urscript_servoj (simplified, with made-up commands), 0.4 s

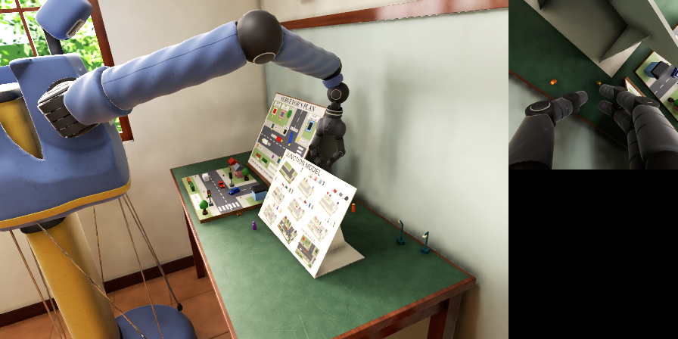R joints 109 33 -126 76 -71 32 6, 883 -310 219, -14 12 -98, -57 80 18, 19, tips 0 -21 177, 15 20 178, -15 20 178. Torso joints 770. Base. Camera 198 -1272 702, 34 85 -39, 91 -41 -10
servoj([1.9091, 0.5695, -2.1916, 1.3318, -1.2440, 0.5522, 0.1017])
rq_move(223)
set_thumb([0.000, -0.021, 0.177])
set_index([0.015, 0.020, 0.178])
set_middle([-0.015, 0.020, 0.178])
set_torso([0.770])
set_base([0.000, 0.000, 0.0000])

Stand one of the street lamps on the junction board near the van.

servoj([1.8749, 0.6115, -2.2574, 1.1516, -1.2256, 0.5897, -0.0864])
rq_move(222)
set_index([0.015, 0.021, 0.178])
set_middle([-0.015, 0.020, 0.177])
set_base([0.000, 0.000, 0.0003])
